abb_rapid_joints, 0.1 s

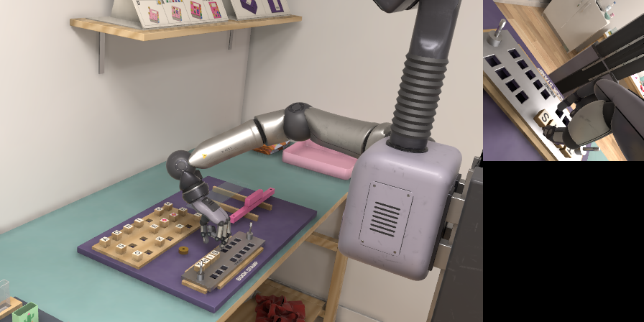R joints 91 23 62 70 123 95 35, 453 -99 79, 0 1 -100, -100 -10 0, 16, tips 12 19 104, 13 60 105, 5 36 62, -8 34 55. Torso joints 810. Base. Camera -90 898 726, 41 -84 -36, -87 -48 11
MoveAbsJ [91.1,23.0,62.4,70.4,123.4,94.5,34.8], vmax, fine, tool0;
g_MoveTo 16.4;
Set_thumb [12.2,19.1,104.2];
Set_index [12.9,59.7,105.2];
Set_middle [4.9,36.3,61.6];
Set_ring [-8.4,33.8,55.0];
Set_torso [810.3];
Set_base [0.0,0.0,0.0];

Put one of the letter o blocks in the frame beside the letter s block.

MoveAbsJ [93.0,14.9,61.3,66.6,116.2,101.3,17.6], vmax, fine, tool0;
g_MoveTo 16.5;
Set_thumb [12.3,18.6,104.2];
Set_index [12.8,59.7,105.2];
Set_middle [5.0,36.3,62.4];
Set_ring [-8.4,33.8,54.6];
Set_base [-0.1,-0.1,0.0];
